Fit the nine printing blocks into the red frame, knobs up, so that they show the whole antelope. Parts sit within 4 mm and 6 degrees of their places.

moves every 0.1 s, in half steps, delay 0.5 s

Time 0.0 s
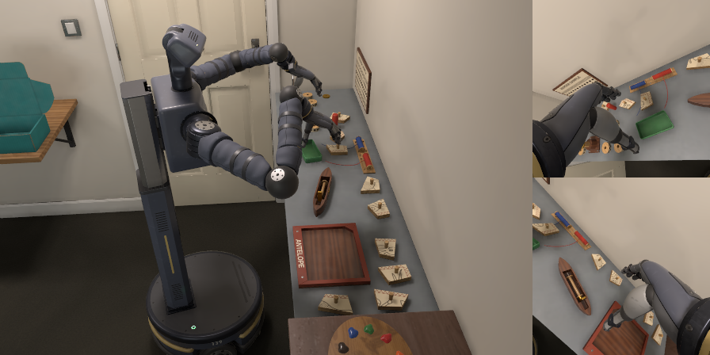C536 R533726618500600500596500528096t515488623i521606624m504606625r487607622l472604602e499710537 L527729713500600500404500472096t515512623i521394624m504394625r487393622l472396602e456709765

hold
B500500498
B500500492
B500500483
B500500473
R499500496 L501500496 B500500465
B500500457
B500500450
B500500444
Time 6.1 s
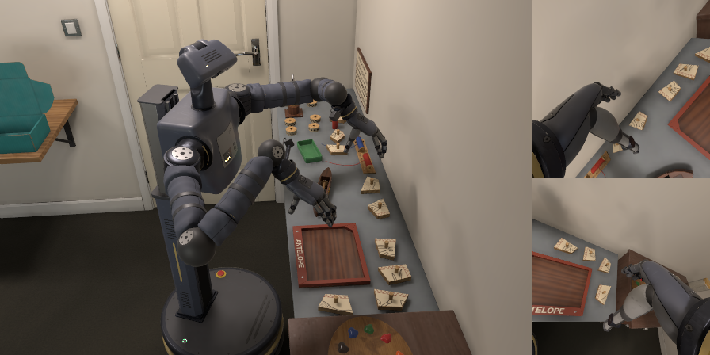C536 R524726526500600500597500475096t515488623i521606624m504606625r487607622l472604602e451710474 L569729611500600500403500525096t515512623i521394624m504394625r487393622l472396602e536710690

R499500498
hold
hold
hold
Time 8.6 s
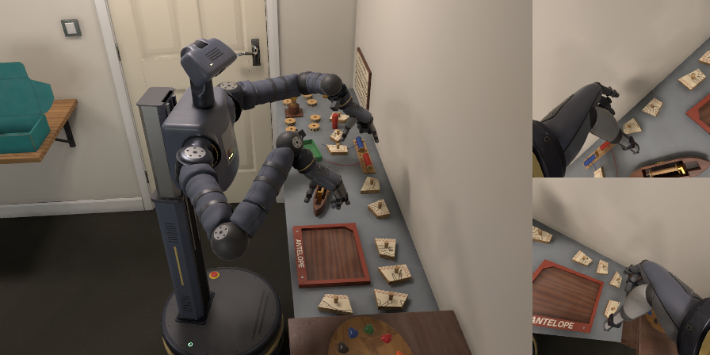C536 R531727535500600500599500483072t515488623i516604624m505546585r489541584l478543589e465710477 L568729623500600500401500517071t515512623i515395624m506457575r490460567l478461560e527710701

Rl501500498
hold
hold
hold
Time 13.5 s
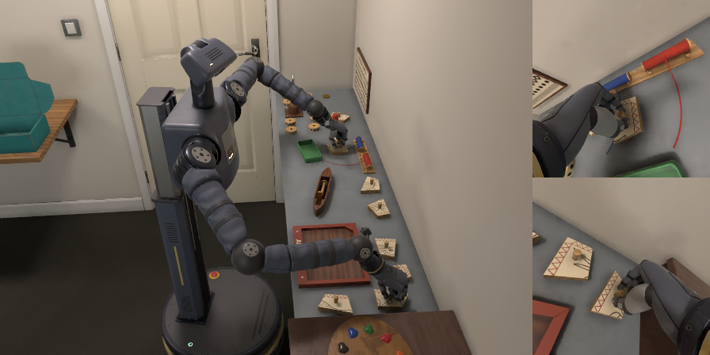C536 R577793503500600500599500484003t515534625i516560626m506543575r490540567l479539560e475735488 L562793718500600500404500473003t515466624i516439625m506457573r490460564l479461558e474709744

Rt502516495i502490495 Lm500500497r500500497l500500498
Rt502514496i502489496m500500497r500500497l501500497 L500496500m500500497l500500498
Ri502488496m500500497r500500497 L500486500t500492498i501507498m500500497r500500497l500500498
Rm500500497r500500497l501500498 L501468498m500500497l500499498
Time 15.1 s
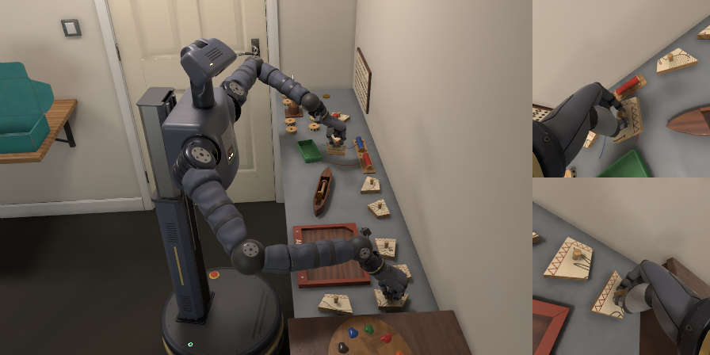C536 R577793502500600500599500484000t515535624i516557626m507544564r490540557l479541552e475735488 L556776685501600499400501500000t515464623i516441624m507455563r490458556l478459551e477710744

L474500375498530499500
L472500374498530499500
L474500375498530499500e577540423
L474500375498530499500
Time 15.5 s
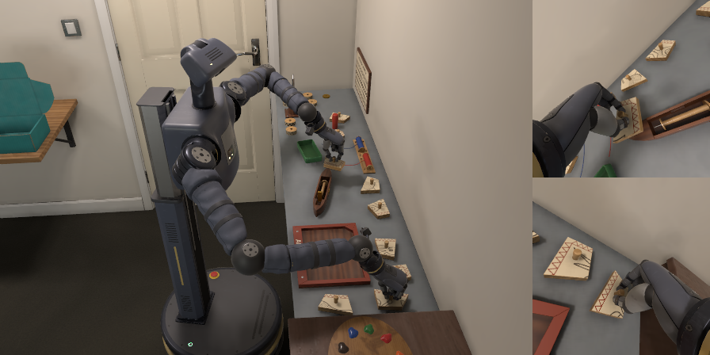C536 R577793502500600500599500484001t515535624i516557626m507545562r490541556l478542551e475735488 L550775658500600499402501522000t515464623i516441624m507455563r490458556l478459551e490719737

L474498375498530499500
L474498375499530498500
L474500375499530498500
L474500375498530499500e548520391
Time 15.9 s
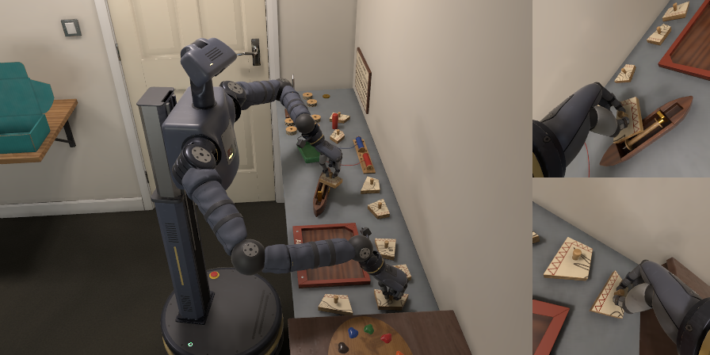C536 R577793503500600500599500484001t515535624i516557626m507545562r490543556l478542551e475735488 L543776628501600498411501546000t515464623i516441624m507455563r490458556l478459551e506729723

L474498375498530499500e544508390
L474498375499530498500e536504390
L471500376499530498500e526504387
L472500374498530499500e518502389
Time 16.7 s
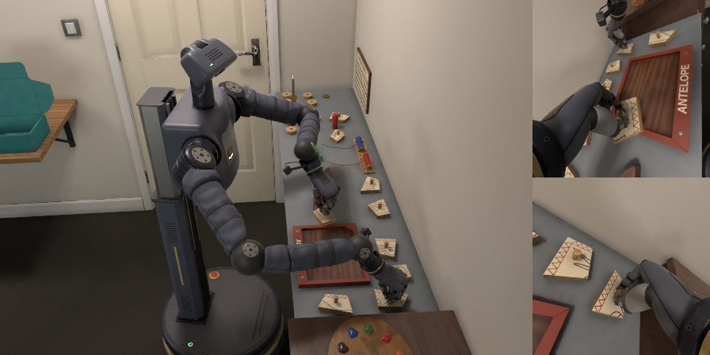C536 R577793502500600500599500484001t515535624i516557626m507545562r490543556l478542551e475735488 L532776574501600497440503580000t515464623i516441624m507455563r490458556l478459551e528738678

L480528405498522499500e491480419
L487538432496516499500e490486444
L495538465496508499500
L498530491
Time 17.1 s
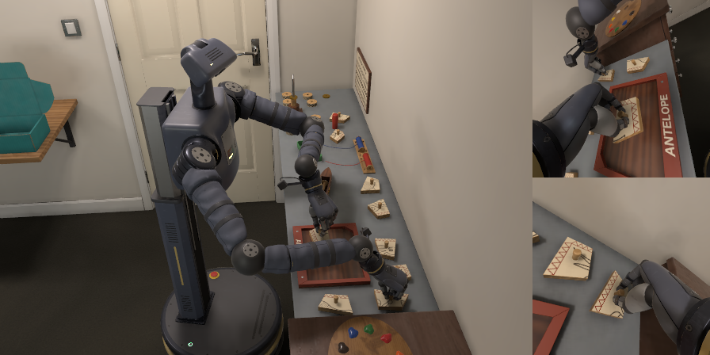C536 R577793502500600500599500484001t515535624i516557626m507545562r490543556l478542551e475735488 L527776550501600497457503590000t515464623i516441624m507455563r490458556l478459551e529737654

L501518502
hold
L501500502500500500500
hold
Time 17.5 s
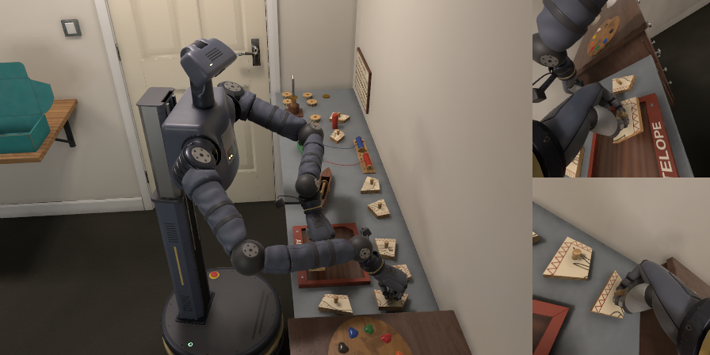C536 R577793502500600500599500484001t515535624i516557626m507545562r490543556l478542551e475735488 L523783535501600496469504595000t515464623i516441624m507455563r490458556l478459551e526735640

L500500500
Rt503512496 L499504502502498501500
L499510502
L499516502
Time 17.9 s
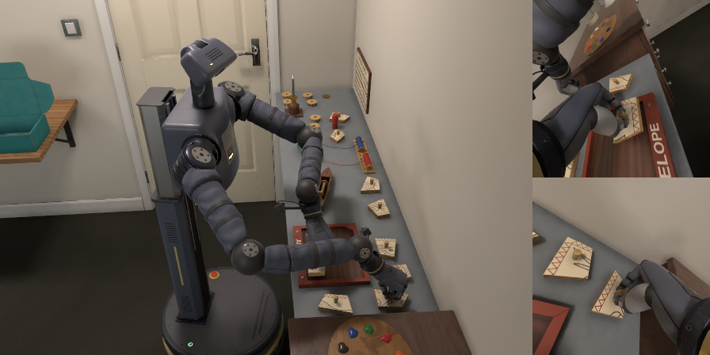C536 R577793502500600500599500484001t515535624i516557626m507545562r490543556l478542551e475735488 L524785535501600495469505595000t515464623i516441624m507455563r490458556l478459551e526736640

L500520500499500502500
L498520499
L497516497
L495510497
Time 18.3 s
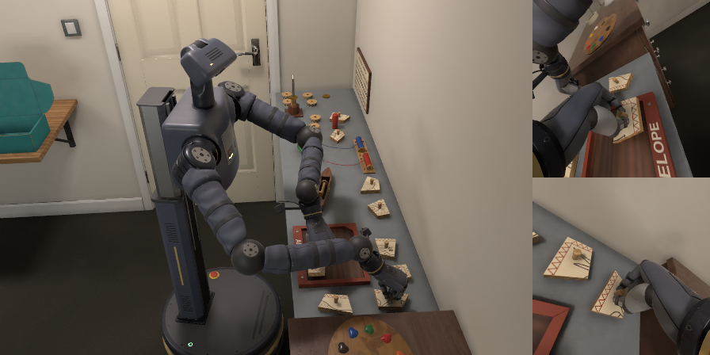C536 R577793502500600500599500484001t516535624i516557626m507545562r490543556l478542551e475735488 L524787535501600496468504595000t515464623i516441624m507455563r490458556l478459551e526737640

L495506495
L497506497
L498506499t501494498i501506498r500499499
Lt500498499i500502499r500499500
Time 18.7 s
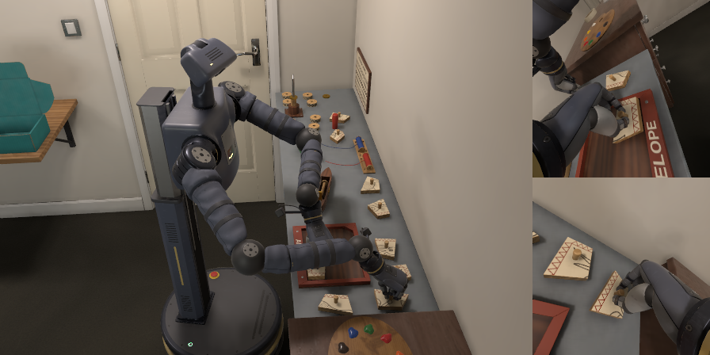C536 R577793502500600500599500485001t516535624i516557626m507545562r490543556l478542551e475735488 L523790535500600496468504595000t515464623i516441624m507455563r490458556l478459551e524739640

Lt500501500i500499500r500501500
Lt500502500i500498500r500501500
Li500498500
hold
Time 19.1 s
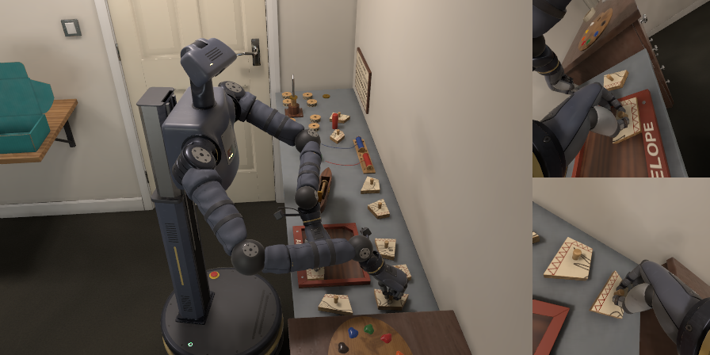C536 R577793502500600500599500485001t516535624i516557626m507545562r490543556l478542551e475735488 L523792534500600496468504595001t515464623i516441624m507455563r490458556l478459551e524740639

R500498500 L500498500t501504500i500496500
R500486500 L500486500t501505500i500498500
R498470501 L501468502t500506500m500500502r500500501l500501501
R492442508500492500500t501512496 L505446520502496501500i499498501m500501506r500501504l501502503
R483422518500482500500 L508434546502494501500t499503501i499497501m500502507l501502505e527466538
R463426538502464501500 L515446581500490500500t500502501m500502505r500501506l500501503e530474572
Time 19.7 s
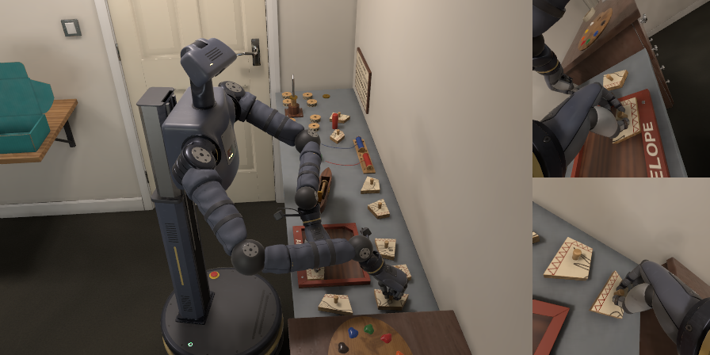C536 R577793502500600500599500484001t516535624i516557626m507545562r490543556l478542551e475735488 L523792534500600496468504595004t515466623i516439624m507455563r490458556l478459551e524740639

R446448556502446501500 L522470612500484500500m499501504l500500502e524490602
R437474566502436501500 L524490625502482501500i500499500r500500504l500500502e514500616
R434490567502434501500 L526498627502482501500m500500502r500500502e505500619
R433500565502434501500 L526502627501482502500m500500502r500500502l501500502e494500621
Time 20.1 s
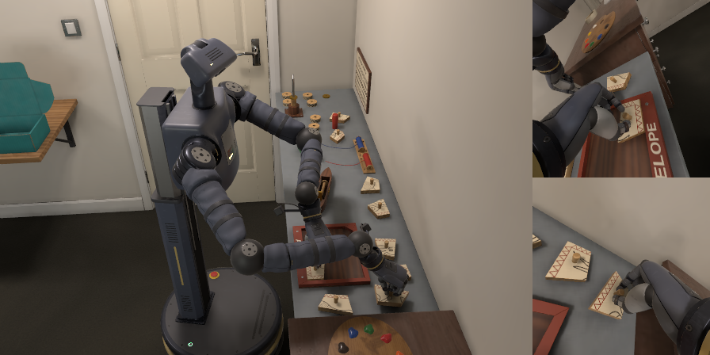C536 R575783504500600500600500490001t516535624i516557626m507545562r490543556l478542551e473731486 L524782538500600497466503594011t515472624i515435625m507457568r490459560l479461554e527735643

R435500565504434501500 L526502627501482502500m500499502r500500502l501500502e486496621
R434500567504434499500 L526502627501482502500e476494620
R434500567502434499500t500511496i502487495 L526500627502482501500l500500502e468488620
R434502567502434501500 L524500625502482501500m500499501l500500501e460480618
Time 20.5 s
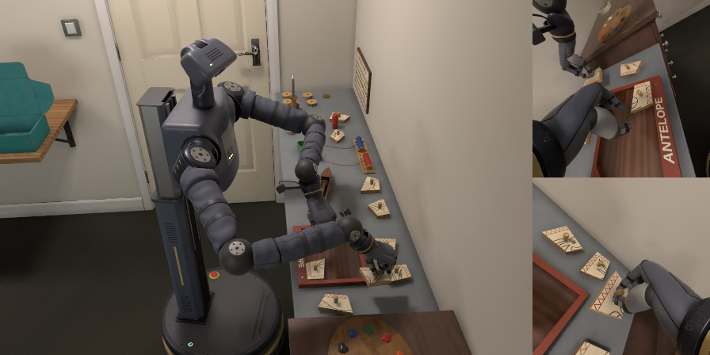C536 R565775515500600500596500527001t516535624i516557626m507545562r490543556l478542551e466728480 L528778560501600497456503590013t515474624i515433625m506458571r490460564l478461557e531734666

R435502565502434501500 L524502625502482501500e450478615
R435502565504436499500 L526502625502482501500e441474610
R434502567504436499500 L526500625501482502500e434468606
R435508565502436501500 L524500625501482502500e428460599
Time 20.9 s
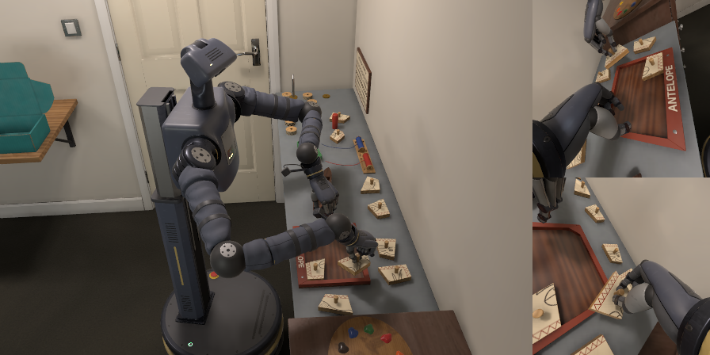C536 R549775530500600502569499573001t516535624i516557626m507545562r490543556l478542551e462728479 L534778590501600497443503582014t515474624i515432625m506457573r490460566l479461559e526733693

R438516562502438501500 L526500625502482501500
R449528550502450499500 L526500625500482500500
R463540536502464499500 L526500625500482500500
R480540520500480500500 L524500625502480501500
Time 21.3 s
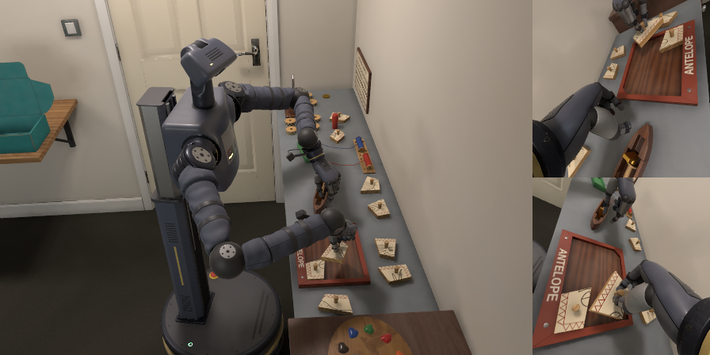C536 R535775544500600503528497596001t515535624i516556625m507545562r490543556l478542551e463730480 L540778617500600498432502573014t515474624i515432625m506456574r490460566l478461560e513727717

R494530507 L524500625502480501500
R500514500 L526500625502482501500
L526500625502482501500
R500500500 L524500625500482500500
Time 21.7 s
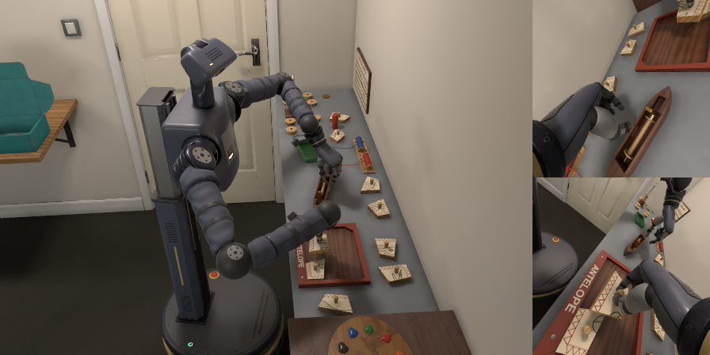C536 R524781555500600504491496599001t515535624i516556625m507545562r490543556l478542551e466734483 L545778644500600498423502564014t515474624i515432625m506456574r490460566l478461560e495718734

L524500625500482500500
L526500625502482501500
L526500625502482501500
L526500625500482500500
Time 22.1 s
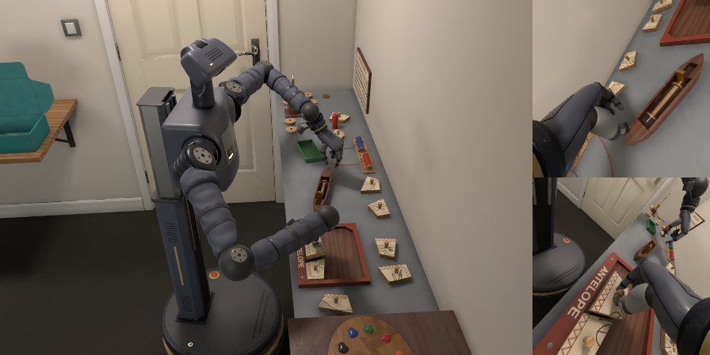C536 R523785556500600504487496599001t515535624i516556625m507545562r490543556l478542551e467736484 L550778667500600499416501554014t515474624i515432625m506456574r490460566l478461560e479710743

L524500625500482500500
L524500625502482501500
L524500625502482501500
L524502625502482501500
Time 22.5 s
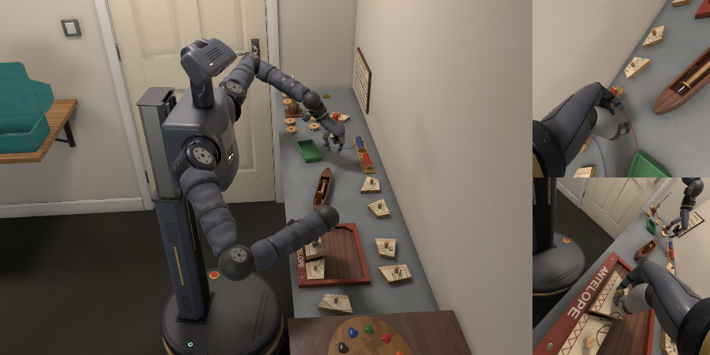C536 R523785556500600504488496599001t515535624i516556625m507545562r490543556l478542551e467736484 L555778694500600499409500542014t515474624i515432625m506456574r490460566l478461560e468704746

L525504621502482501500
L522510603502484501500
L515516581501488498500
L508524546501494498500
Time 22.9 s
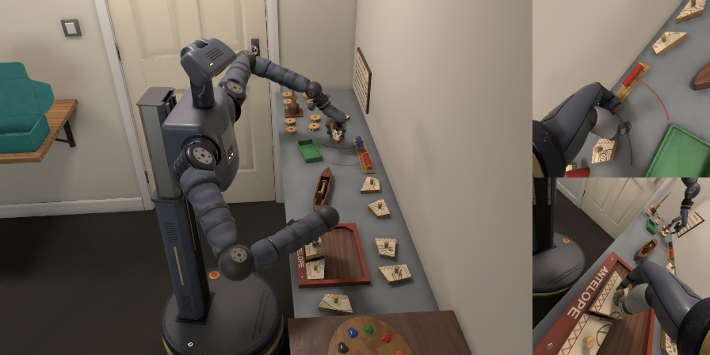C536 R523785556500600504488496599001t515535624i516556625m507545562r490543556l478542551e467736484 L561778721500600499404500530014t515474624i515432625m506456574r490460566l478461560e465703746

L502524517
L500516500
hold
hold
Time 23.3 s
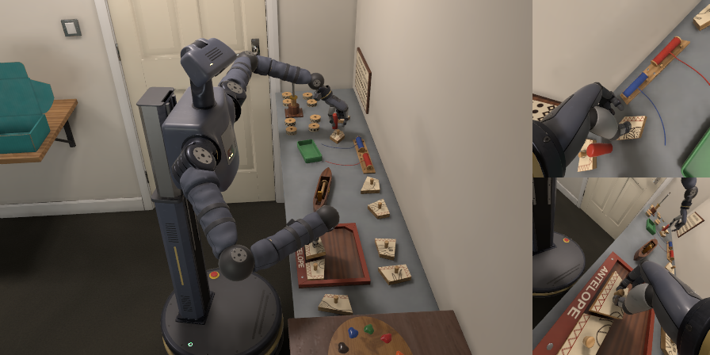C536 R523785556500600504488496599001t515535624i516556625m507545562r490543556l478542551e467736484 L566780746500600499401500517014t515474624i515432625m506456574r490460566l478461560e468704746

hold
R500504500496498499500 L500514500
R500510500494498500500 L502528501t500498500i500502500
R499516502 L502538501t500496499i500504499r500500499
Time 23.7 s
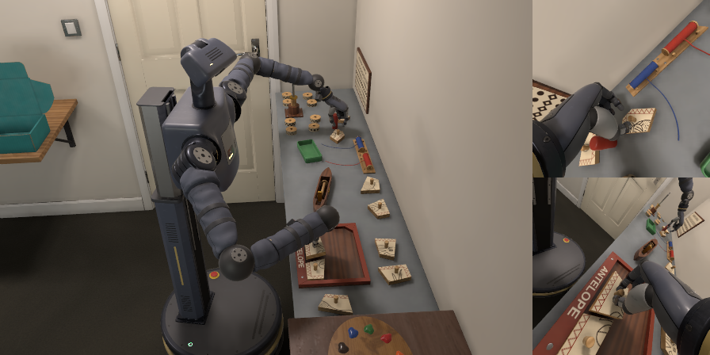C536 R523785556500600504488496599001t515535624i516556625m507545562r490543556l478542551e467736484 L566784748500600500401500516014t515474624i515432625m506456574r490460566l478461560e470706745

R499522502 L499536502t500497500i500503500
R496520499 L498528499t500498500
R495514497 L500518500t501495499i501505499m500500498r500500498l500500498
R495510495 L500510500t500497500i500504500m500500501r500500501l501500500
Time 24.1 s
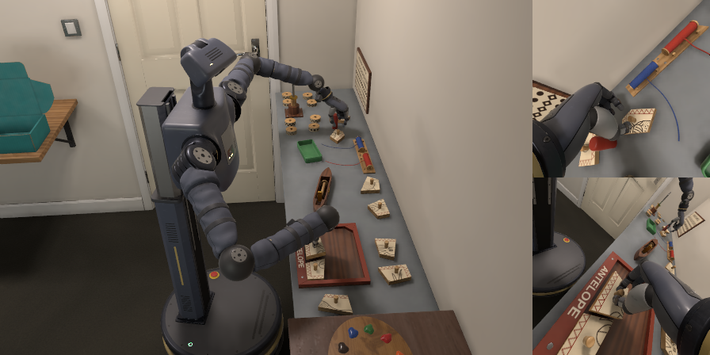C536 R523786556500600502487498599001t515535624i516556625m507545562r490543556l478542551e468736485 L566785748500600500401500516014t515474624i515432625m506456574r490460566l478461560e471706745

R497508495 L500506500t500498499i500503499m499500500r500500501
R499506498 Lt500494499i500505499m500500498r500499499l500500499
R498504499t501509498i502491497 Li501506499r500500497l500500497
R498502499t500503499i500497499 Lt500499501i500501501m500500501r500500501l500500501
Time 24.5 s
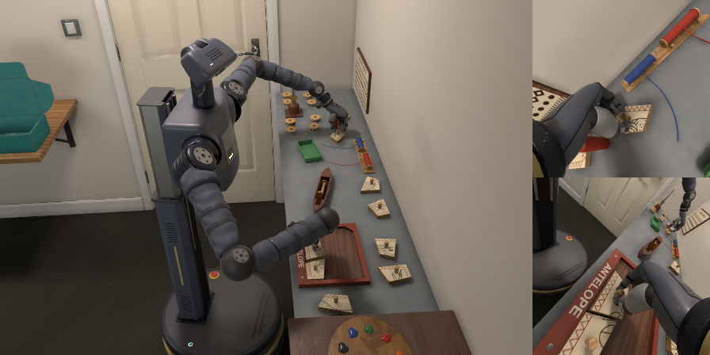C536 R523790556499600501487499599001t515535624i516556625m507545562r490543556l478542551e467737485 L566793749500600500401500516008t515469624i515436625m506456574r490460565l478461559e473708745

Rt500499500i500501500 Lt500502500i500499500r500500502l500500502
Rt500498500i499502500 Lt500497499i500503499m500500501r500499500l501500500
Rt500497500i500503500 Lt501492497i501507497m500500497r500500497l501500497
Rt500496500i499504500 Lr500500497
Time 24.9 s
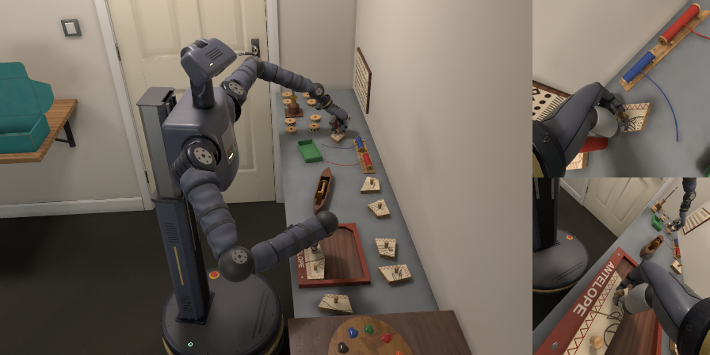C536 R523792555499600501487499599001t515535624i516556625m507545562r490543556l478542551e466738485 L566793749500600500401500516001t516465623i516441624m506456572r490459564l479461558e473709745

Rt500495500i499505500m500499505r500498504l501498502 Lt500491498i501508498m500500497r500500497l501500497
Rt500497500m500499504r500499504l501497503 Lt500492498m500500497r500500497
Rm500499508r500498507l500498505 Lm500500497l500500498
Rm500500505 Lt501491497i502509497m500500497r500500497l500500498
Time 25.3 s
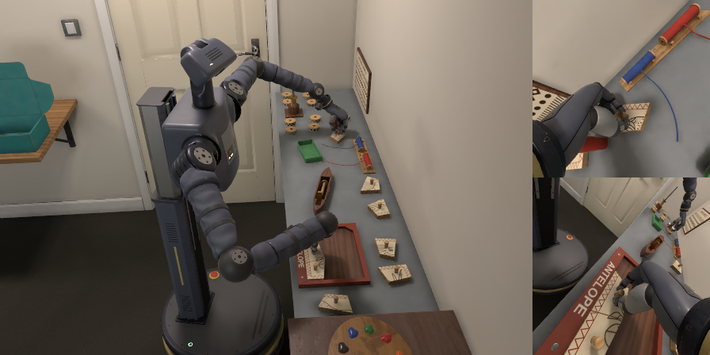C536 R522792555499600501487499599004t515532624i516559626m507545562r490543556l478542551e466738485 L566793749500600500401500516001t516465623i516442624m506456573r490459564l479461558e473709745

R500498500t500497500i500503500m499500504r500500504l500500502 L500498500m500500497l500500498
R500486500m499500502r500500502l501500502 L500486500
R502468499t500498500i500503500m500500502r500500502 L499468498i501509497m500500497r500499498l500499498
R519446491500506500500m500500502r500500502 L498440485500498500500
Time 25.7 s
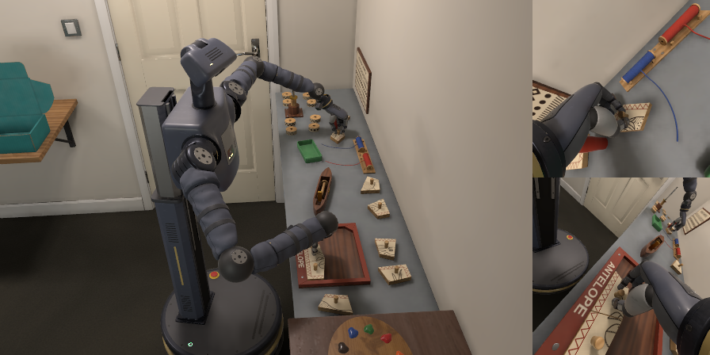C536 R522792555499600501487499599010t515528624i515564626m507544566r490541559l479539554e466738485 L566793749500600500401500516000t515465623i516442625m506456569r490460561l479461555e473709745

R542434482498516499500m500500502r500500502l500500502 L497420466500496500500
R577448469498528499500 L494428430500492500500t501491498m500499498r499499499l500499499
R605472458500538500500m500500501 L490452398500488500500
R619490451500544500500e542492520 L489478379500486500500
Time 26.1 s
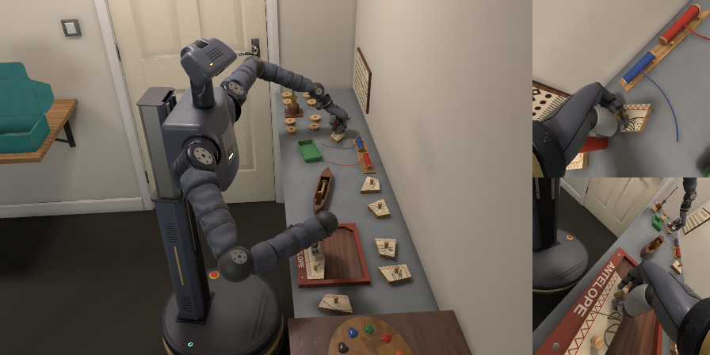C536 R523790555499600501487499599013t515526624i515566626m506543572r490541564l479539557e467737484 L567792748500600500401500516000t515464623i517442625m506456566r490460559l479461553e472708745

R623498451500544500500e547492525 L491492373500484500500r500499499l500499500
R623500452498544499500e550492530 L491498373500484500500
R620502454498544499500e556494538 L491500373500486500500
R621504452499544498500e557492542 L491500373500486500500
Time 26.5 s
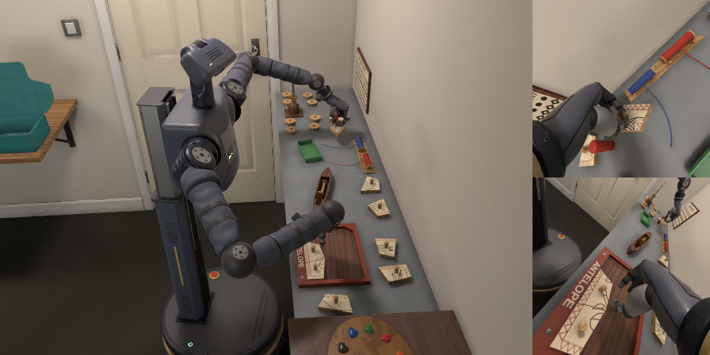C536 R537778549500600501506499600014t515526624i515567626m506543574r490541566l478539559e472734486 L565777735501600500401501511000t515464624i516442625m506455563r490458557l478459551e466703746

R618506453499542498500 L491500373499484498500
R600512459497538497500 L489500373499484498500
R579518468497530497500 L489500373500486500500
R546522482499518498500 L489500373500486500500e594552453
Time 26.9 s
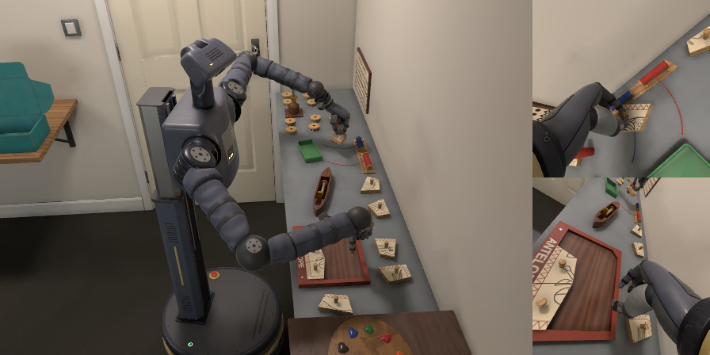C536 R563778539499600501537500593014t515526624i515568626m506543574r490541566l478539559e483732492 L563776708501600501400501500001t515464624i516442625m506455563r490458556l478458551e470705745

R519526493 L489500373500486500500e600552438
R503518497 L489498373500486500500e601554424
R498508499 L489498373500486500500e599554409
L489500373501486498500e595552395
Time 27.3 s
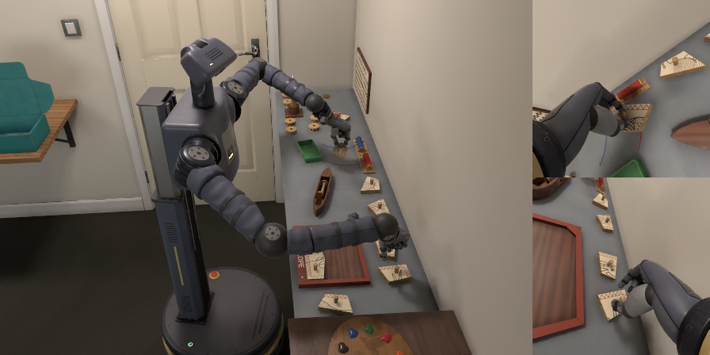C536 R584780530499600500561500580014t515526624i515568626m506543574r490541566l478539559e494730502 L561776681502600501401502489001t515464624i516442625m506455563r490458556l478458551e485715740

L488502375501486498500e586550382
L489502373500486500500e578542372
L489498373500486500500e567532367
L487498372500486500500e555524359
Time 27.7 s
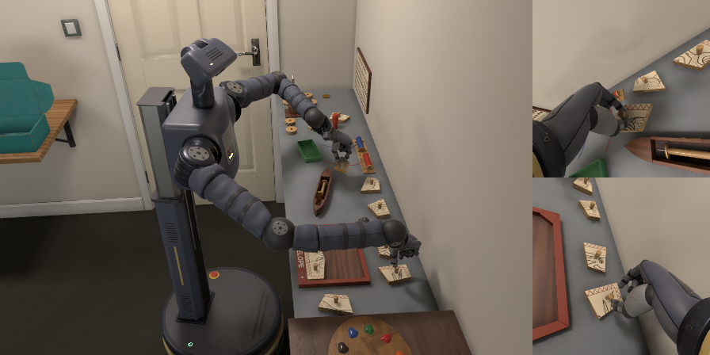C536 R587783529500600500563500578014t515526624i515568626m506543574r490541566l478539559e496731505 L559776657502600501402502480001t515464624i516442625m506455563r490458556l478458551e506726725

L487500372500486500500e544510359
L487500372501486498500e543476356
L487500372501486498500e540444362
L488504375501486498500e527434362
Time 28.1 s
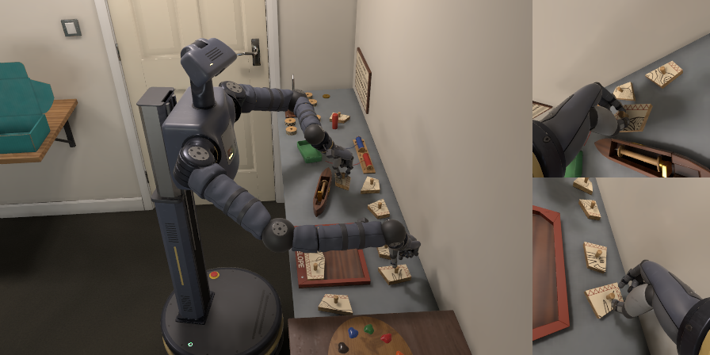C536 R587784529500600500563500578014t515526624i515568626m506543574r490541566l478539559e495731504 L556776627503600501405503469001t515464624i516442625m506455563r490458556l478458551e522735698

L491512381498486499500e505462369
L491526402498490499500e487498395
L492538431498494499500e481516424
L497540466
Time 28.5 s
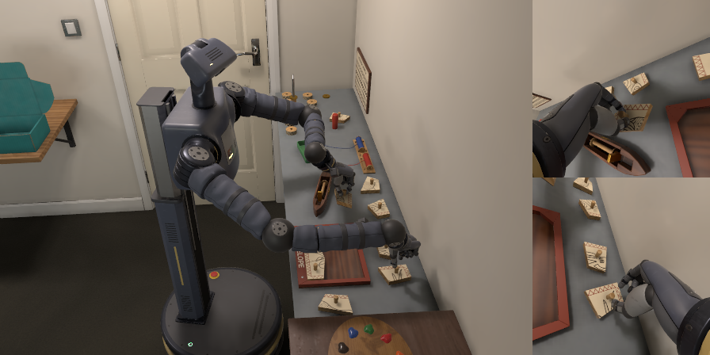C536 R587784529500600500563500578014t515526624i515568626m506543574r490541566l478539559e495731504 L554776599503600502409504458001t515464624i516442625m506455563r490457556l478458551e532731668

L499530489
L500516500500500500500
hold
hold
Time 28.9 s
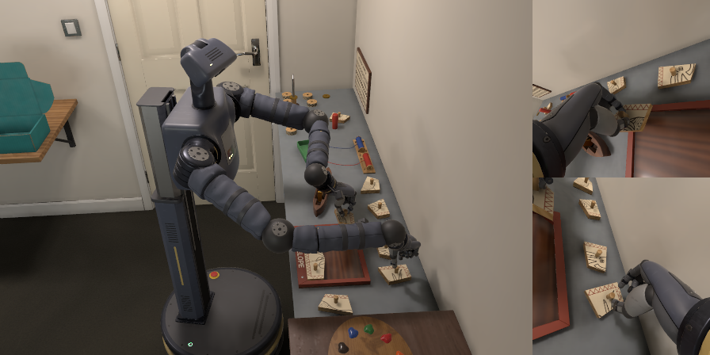C536 R587784529500600500563500578014t515526624i515568626m506543574r490541566l478539559e495731504 L552781578504600503413505451001t515464624i516442625m506455563r490457556l478458551e530727645

hold
R499514502 L497504503494496498500
R501528502i500498500 L497508505490494497500
R501536502t501505499i501494499m500500499r500500499 L497516503
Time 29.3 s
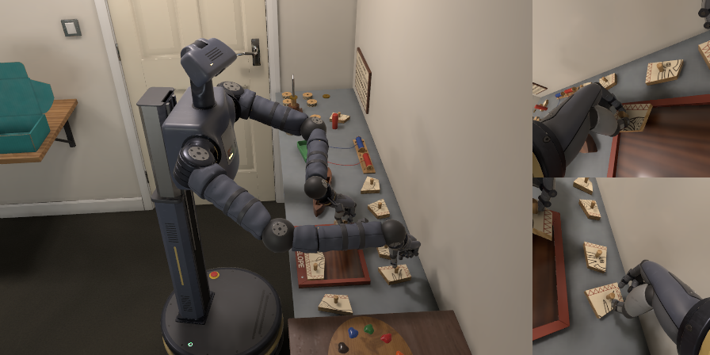C536 R587784530500600500563500578014t515526624i515568626m506543574r490541566l478539559e495731504 L552785577504600502413505451001t515464624i516442625m506455563r490457556l478458551e529730643

R502532501t500503500i500496500m500500501r500499500 L500520500498498499500
R499526498t500504500i500497500 L501520502
R498518499t500502500i500497499m499500500r500500499 L503514503
R499510502i500497500m500501500r500501500 L505510505
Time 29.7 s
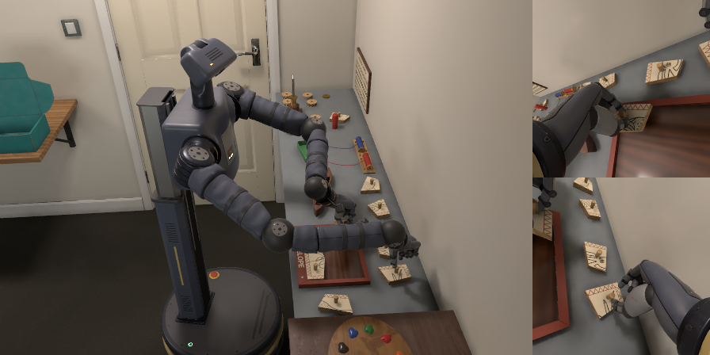C536 R587787530500600500563500578014t515526624i515567626m506543574r490541566l478539559e496733505 L551786577505600499414504449001t515464624i516442625m506455563r490457556l478458551e529731645

R501506502i500497500m500500499 L505508505
Rt500505499i500495499m500500498r500500499l500500499 L503506505
Rt500503500i501496500m500499500r500499500l501500500 L501504502t502493498i501507498
Rt500503501i501496501m500500501 Lt500498499i500502499
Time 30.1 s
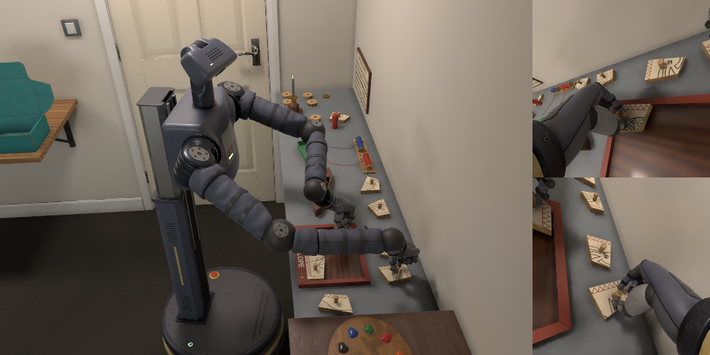C536 R587792529500600500563500578008t515530624i516562625m506543575r490540566l478539559e496735507 L552790578505600498415503448001t515464624i516442625m506455563r490457556l478458551e528733645

Rt500499500i500501500r500500501 Lt500501500i500499500
Rt500503499i500496498m500500499r500501499l500500499 Lt500502500i500498500
Rt501508497i501492496m500500497r500500497l500500497 Lt500503500i500497500
Rt501509497i501491497r500500497
